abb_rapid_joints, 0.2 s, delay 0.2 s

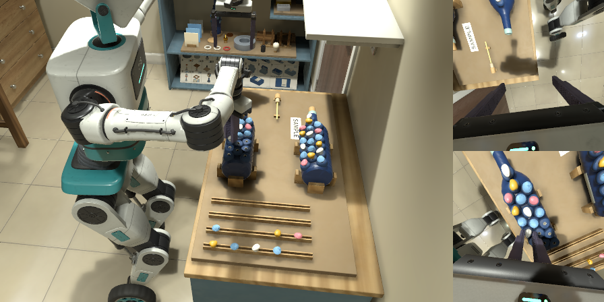R joints 101 20 -98 102 -81 84 35, 411 -38 153, 0 0 -100, 72 -69 0, 20. L joints 129 66 -116 99 106 -97 114, 431 383 253, 0 0 -100, -99 12 0, 128. Torso joints 341. Base. Camera 385 -976 988, 1 72 -69, 100 -1 0
T_ROB_R: MoveAbsJ [100.8,20.4,-97.7,102.2,-81.1,83.9,34.5], vmax, fine, tool0;
T_ROB_R: g_MoveTo 20.2;
T_ROB_L: MoveAbsJ [129.0,66.1,-116.3,99.3,106.3,-97.4,113.7], vmax, fine, tool0;
T_ROB_L: g_MoveTo 128.0;
Set_torso [341.4];
Set_base [0.0,0.0,0.0];

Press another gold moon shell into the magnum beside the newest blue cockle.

T_ROB_R: MoveAbsJ [102.1,21.3,-96.7,102.3,-79.6,85.3,33.8], vmax, fine, tool0;
T_ROB_L: MoveAbsJ [128.9,66.1,-116.3,99.4,106.2,-97.4,113.8], vmax, fine, tool0;
Set_base [0.2,0.0,0.0];
